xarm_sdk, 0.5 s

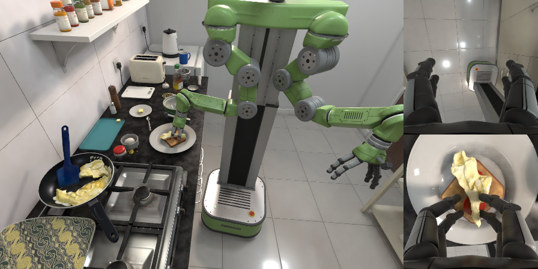R 94 -395 44, 2 -21 -98, -100 -6 0, 31, tips 18 -25 147, 18 23 146, -18 22 146, -18 -23 147. L 379 372 220, 19 -16 -97, 7 -98 18, 126, tips 18 74 147, 18 -74 147, -18 -74 147, -18 74 147. Base. Camera 992 -84 848, -75 -14 -65, -20 98 2
right.set_servo_cartesian([94.3, -394.6, 44.2, -179.8, -12.0, -86.5])
right.set_gripper_position(211)
right.move_thumb(18.3, -24.6, 146.6)
right.move_index(18.4, 22.7, 146.2)
right.move_middle(-18.4, 22.4, 146.3)
right.move_ring(-18.4, -22.5, 146.8)
left.set_servo_cartesian([378.7, 372.0, 220.0, 169.7, -10.2, 5.7])
left.set_gripper_position(850)
left.move_thumb(18.4, 74.0, 146.6)
left.move_index(18.4, -74.1, 146.5)
left.move_middle(-18.4, -74.1, 146.5)
left.move_ring(-18.4, 74.1, 146.5)
base.move(0.0, 0.0, 0.0)

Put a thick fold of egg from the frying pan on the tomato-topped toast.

right.set_servo_cartesian([94.0, -394.7, 44.4, -179.8, -12.0, -86.5])
right.set_gripper_position(203)
right.move_thumb(18.3, -22.2, 146.5)
right.move_index(18.4, 24.8, 147.1)
right.move_middle(-18.4, 23.0, 147.0)
right.move_ring(-18.4, -22.0, 146.7)
left.set_servo_cartesian([378.5, 372.1, 220.0, 169.7, -10.2, 5.7])
base.move(0.0, 0.1, 0.0)
